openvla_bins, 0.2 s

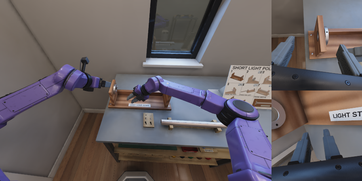R -33 61 651, -67 46 58, 73 57 38, 29. L -197 -41 553, 18 1 98, 97 18 -18, 90. Base. Head 0 45. Camera 605, 0 -71 -71

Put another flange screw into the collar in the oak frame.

141 143 122 138 138 85 78 128 128 128 128 128 128 243 128 128 128 128 128
